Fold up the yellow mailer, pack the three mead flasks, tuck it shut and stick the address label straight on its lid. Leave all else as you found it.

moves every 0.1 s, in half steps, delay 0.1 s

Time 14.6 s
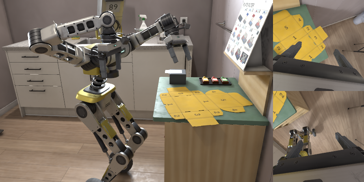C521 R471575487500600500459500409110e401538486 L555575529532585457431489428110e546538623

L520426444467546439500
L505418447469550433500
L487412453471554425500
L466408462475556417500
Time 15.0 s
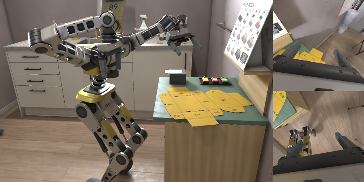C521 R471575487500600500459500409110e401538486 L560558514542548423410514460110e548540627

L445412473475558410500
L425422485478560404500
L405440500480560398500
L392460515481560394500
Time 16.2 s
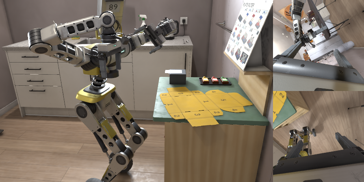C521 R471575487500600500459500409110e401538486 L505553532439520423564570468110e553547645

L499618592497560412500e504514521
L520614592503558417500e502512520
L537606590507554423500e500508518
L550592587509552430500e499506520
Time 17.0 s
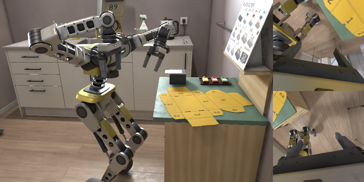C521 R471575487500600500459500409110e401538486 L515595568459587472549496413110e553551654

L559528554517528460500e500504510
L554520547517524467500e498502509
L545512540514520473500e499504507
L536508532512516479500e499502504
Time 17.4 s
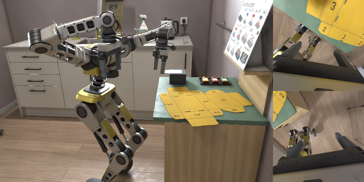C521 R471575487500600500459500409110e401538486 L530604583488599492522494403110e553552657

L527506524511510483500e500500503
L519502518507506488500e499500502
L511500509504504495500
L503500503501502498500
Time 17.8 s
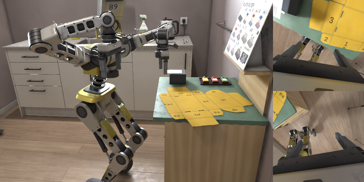C521 R471575487500600500459500409110e401538486 L536605588501600500513499401110e553553658

hold
hold
hold
hold
R501502496501502498500
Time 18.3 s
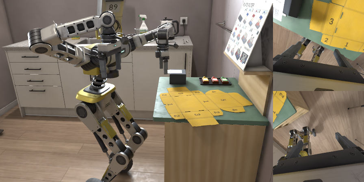C521 R471575487500600500459500409110e401538486 L537605589502600500512500401110e553553658

R502506491505502497500
R506510487509504492500
R508512484512506489500
R511518480515506489500
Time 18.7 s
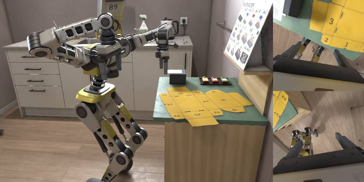C521 R472576485503600504457505410110e401541485 L537605589502600500512500401110e553553658

R515524476517506488500
R520530475519506487500
R527534476521506487500e512562473
R538540479524504486500e523568469
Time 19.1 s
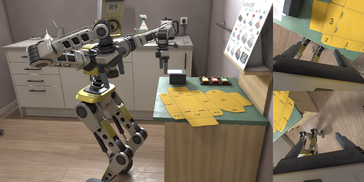C521 R476582480515597518454523414110e400551481 L537605589502600500512500401110e553553658

R547546484523500488500e530570470
R556550492522498489500e544568469
R567552498520496491500
R577550507518492494500e567558475 Le500502500
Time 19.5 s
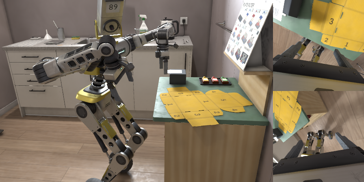C521 R485591476523592533456540419110e407567474 L537605589502600500512500401110e553553658

R583550519515488497500e579550477
R591544528510486498500e588536481
R593542535504484501500e595526488
R591534541497482503500e599508493
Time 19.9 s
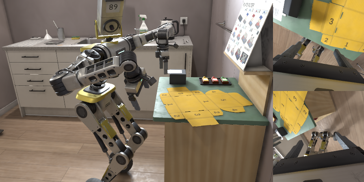C521 R506603481522586546466551421110e424578468 L537605588502600500512500401110e553553658

R588528544492480504500e597492499
R582522542486480504500e599482506
R576516539482482506500e594472512
R569512536478484505500e585466516
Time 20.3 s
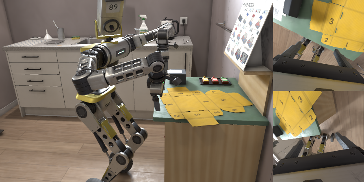C521 R525608490511590542476544413110e446577468 L537605588502600500512500401110e553553658

R562506528475486503500e575462522
R556500520473486504500e567452526
R548494514472488503500e560450528
R542490506472492500500e548456526
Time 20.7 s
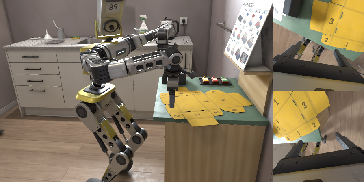C521 R539609495503597525485525404110e464568472 L537605589502600500512500401110e553553658

R534488502474494500500e537460525
R530488498477494499500e534462525
R523488498482496500500e526470522
R515490497484498500500e517476517
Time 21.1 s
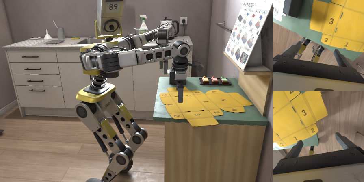C521 R545607495502600508490508401110e473559478 L537605588502600500512500401110e553553658

R511494496490498500500
hold
hold
R499500502500500500500
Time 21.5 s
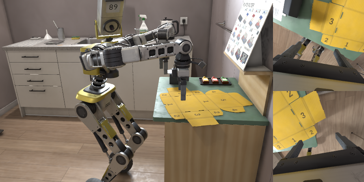C521 R548605494502600500491501400110e476556480 L537605589502600500512500401110e553553658

hold
hold
R500504500 L500504500
R500514500e500514500 L500516500e500514500
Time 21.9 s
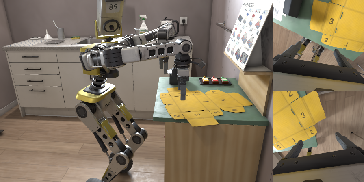C521 R548605494502600500491500400110e476556480 L537605588502600500512500401110e553553658

R500532500e500530500 L500532500e500530500
R500546500e500542500 L500544500e500542500
R500552500e498546499 L500552500e500546500
R500550500e500546500 L500550500e500546500
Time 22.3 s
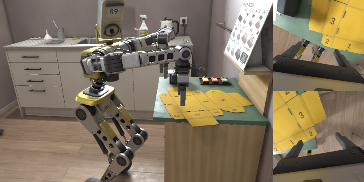C521 R548613494502600500491501400110e476562480 L537613588502600500512500401110e553559658

R500544500e500544500 L500544500e500544500
R500540500e500542500 L500540500e500544500
R500532500e500540500 L500534500e500540500
R500520500e502528501 L500520500e498526499
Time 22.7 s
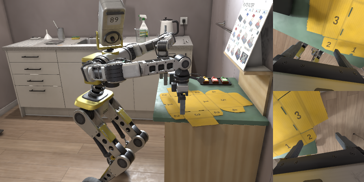C521 R548623494502600500491501400110e476572480 L537623589502600500512500401110e553569658

R500506500
hold
hold
hold
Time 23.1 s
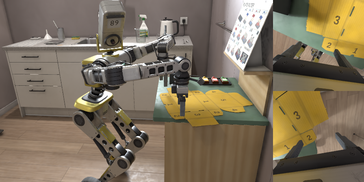C521 R548625494502600500491501400110e476575480 L537625589502600500512500401110e553572658

hold
R500512500500500500472 L501510498500500500472
R500522500500500500460 L501520498500500500460
R501524498500500500463 L501524498500500500463
R500522500500500500460 L501524498500500500460
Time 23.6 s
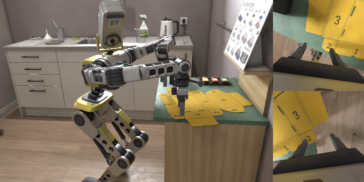C521 R548627495502600500491501400070e476576480 L537627588502600500512500401070e553573658

R500524500500500500472 L501524498500500500472
R501524498500500500470 L501524498500500500470
R500522500 L501524498
R502524501 L501522498
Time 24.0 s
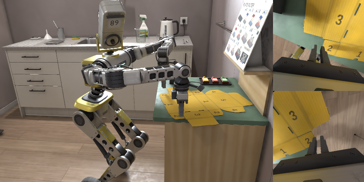C521 R548632494502600500491501400000e476578479 L537632588502600500512500401000e554576658

R500528503 L501526496
R499530504 L501530496
R500526503 L501526496
R500518503 L500518497
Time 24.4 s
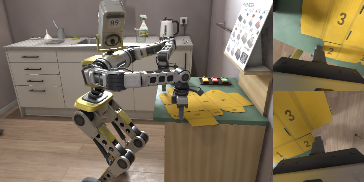C521 R548638495501600500491501400000e477581479 L537638587502600500512500401000e555579657

R497508510 L500508490
R497500516 L501502483
R500488513 L502492481
R500474510 L503478487
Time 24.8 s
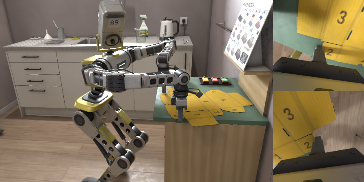C521 R548640497502600500491500400000e477582479 L537640586502600501512501401000e556580655

R499468514 L502468488
R496470517 L502468488
R481482520503504500500 L504480498497506500500
R463494526502508501500 L507492511497512500500
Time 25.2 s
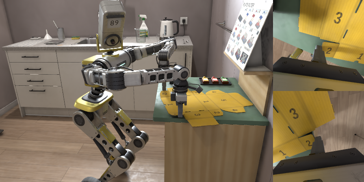C521 R547634498502600499491499400000e477579479 L538635585502600502512501401000e555577653

R457502530502510501500 L507498516497514500500
R456502531503510500500 L507500516497516500500
R455502533503510500500e472492487 L507500516497516500500
R456504534504510501500 L509500518498516499500e493498525
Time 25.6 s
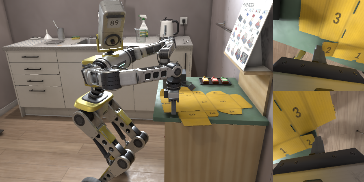C521 R539633502502600498484499401000e471578476 L539634589501600501502501400000e555578658

R458504535503510503500 L510500516498516499500
R458504535503510503500 L509500515497518500500
R458504538504512501500 L510500516497518500500
R458504538503512500500 L511500515497518500500
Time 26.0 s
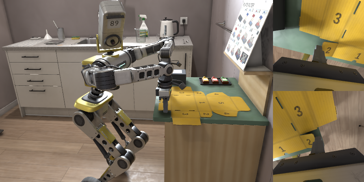C521 R530633508502600498476499403000e466577474 L541634593502600501490502401000e553578664

R458504538503510500500 L511500512497520500500
R460504540504510501500 L510500513497520500500
R463502539504510501500 L511500515497520500500
R463502539503510500500e493492499 L513502513497520500500
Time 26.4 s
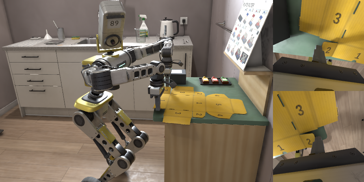C521 R521633514502600498468499405000e462577473 L544633598502600501476502403000e552579669

R463502539503512500500e494490501 L514502511497522500500
R465504536503510500500 L513502513499520502500
R476514517503506500500 L511510515499514502500
R487522497 L509520515
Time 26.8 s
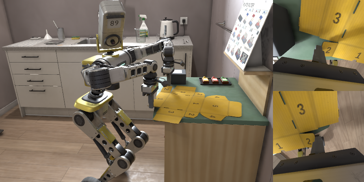C521 R514634522502600498460499408000e460575473 L547634601502600501462501408000e550581673

R495528491 L504528511
R498528496 L501528506
R503518503 L498518499
R504504508 L496504492497500500500
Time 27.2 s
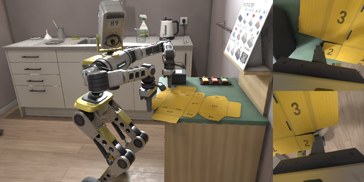C521 R512639521502600499460500409000e459578472 L549639604502600500459500409000e549584676

R505488509507500498500 L496490489492500504500
R504478511518500494500 L496478489484500507500
R504474511527500489500 L496472486474500510500
R504476514531500487500 L494474485469500513500
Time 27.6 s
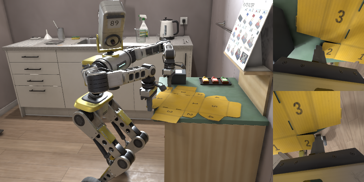C521 R513637522504600505459506409000e457579471 L548638602499600494459494409000e549584677

R506478518533500485500 L493478484466500513500
R508478522531498487500 L492478481469498513500
R512478530519498492500 L488478470481500508500e497498503
R518480538504500498500 L483480460496500502500e517480473
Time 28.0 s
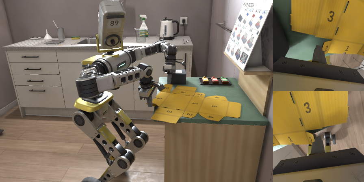C521 R514632526514595527461531413000e448583468 L547632599489595471462470413000e544587686

R519484544493500502500e556470517 L481484456507500498500e529476452
R519490544488500505500 L481490456512500495500
R519500544491500505500 L483500455508500496500
R519512544496500502500 L481510454504500498500
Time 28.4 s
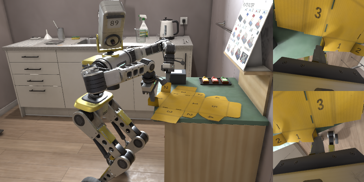C521 R517629533514596526461529413000e458578471 L543629591490596473461471413000e549582676

R517522542 L481522456
R517530540 L483530460
R513538534 L487538469
R510538526 L489538476
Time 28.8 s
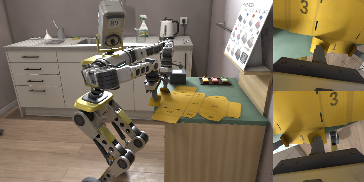C521 R522633544512597523461526412000e469577476 L538633581491597476461475412000e553582665

R505524512 L493524486
R502508504 L498508496
hold
hold
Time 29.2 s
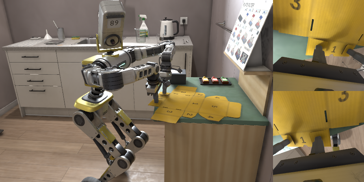C521 R523638547512597522461525412000e473579477 L537638578492597476461475412000e555584662

R501468498492500504500e508470512 L503470500508500496500
R504432493483500504500e512446523 L507434504515500491500
R508416481479500504500e506444521 L518416510517498488500
R515428466480502502500e502456517 L534426512516498487500
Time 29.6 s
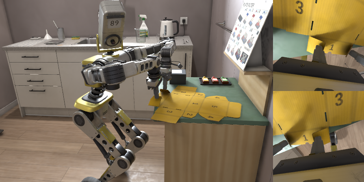C521 R524628546510598514460517410000e474573480 L538629578496599483460483410000e555579659

R533462447486502501500e498480506 L562462512512500492500
R550498432492500504500e498506496 L585500513507500498500
R558518423495500503500e502520494 L595518513506500499500
R556520422496500502500e504518495 L594518515506500499500
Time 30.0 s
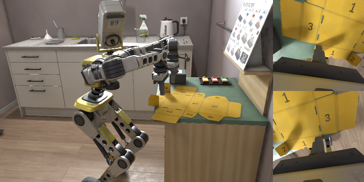C521 R532622533507600505459508409000e474568481 L553622581501600491460492409000e554574657

R555518423494500501500 L592518514505500497500
R556518425494500501500 L595518513505500497500
R556518425494500501500 L595518513504500498500
R556518425494500501500 L592518514504500498500
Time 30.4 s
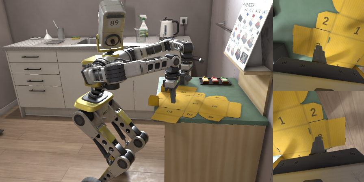C521 R544626516506600502459504409000e476572481 L574626583502600495460496409000e555578656

R556518425496500502500 L592518514507500498500
R553516429496500502500 L586518511e505502465
R531510456496500502500 L553512507503500497500
hold
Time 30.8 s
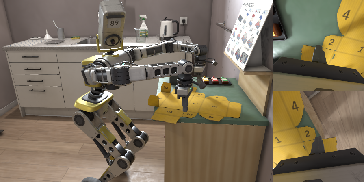C521 R555630500504600499459501409000e482576484 L593630586502600499460500408000e556580650

hold
R502500501 L500498500500500500500
hold
hold
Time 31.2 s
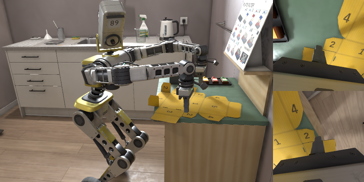C521 R555630499504600498459500409000e483576484 L594630586503600499460500409000e556579649

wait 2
R500530500 L502530491498502499500
R500558503500502500500 L503558484498502496500
R502554501 L500556487
R502530504 L499530494
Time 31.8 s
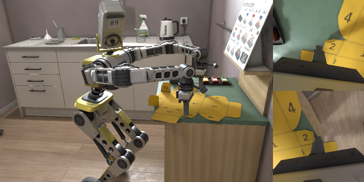C521 R555634499504600498459500409000e483579484 L594634585504600498459500409000e557582648

R504512511 L498512490
R506502515 L494504485
R506490515 L493492484
R504478511 L496480489
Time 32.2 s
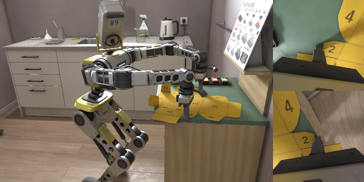C521 R556640501504600497458499409000e484581485 L594640582505600499459501409000e557584647

R505468512 L495468488
R504470511 L493470489
R502490501 L498490499
R496512492e492500494 L504512508
